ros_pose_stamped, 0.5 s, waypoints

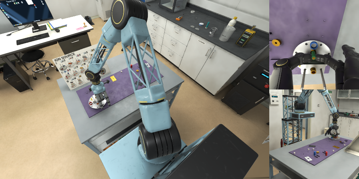R 630 56 53, -6 7 -100, -100 3 6, 6, tips 0 -17 157, 30 98 175, 0 12 159, -30 95 176. Base. Camera 0 159 913, 49 -36 -80, -59 -81 0
pose: {position: {x: 0.6304, y: 0.0564, z: 0.0527}, orientation: {x: -0.694, y: 0.719, z: 0.048, w: 0.003}}
gripper: {position: 0.0061}
thumb: {thumb_x: 0.0000, thumb_y: -0.0174, thumb_z: 0.1571}
index: {index_x: 0.0303, index_y: 0.0982, index_z: 0.1752}
middle: {middle_x: 0.0000, middle_y: 0.0120, middle_z: 0.1592}
ring: {ring_x: -0.0303, ring_y: 0.0947, ring_z: 0.1761}
base: {forward: 0.0000, left: 0.0000, turn_left: 0.000}

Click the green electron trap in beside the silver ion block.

pose: {position: {x: 0.6302, y: 0.0581, z: 0.0463}, orientation: {x: -0.694, y: 0.719, z: 0.047, w: 0.003}}
gripper: {position: 0.0000}
thumb: {thumb_x: 0.0000, thumb_y: -0.0078, thumb_z: 0.1508}
index: {index_x: 0.0303, index_y: 0.0978, index_z: 0.1754}
middle: {middle_x: 0.0000, middle_y: -0.0045, middle_z: 0.1489}
ring: {ring_x: -0.0303, ring_y: 0.0945, ring_z: 0.1762}
base: {forward: 0.0001, left: 0.0000, turn_left: 0.001}
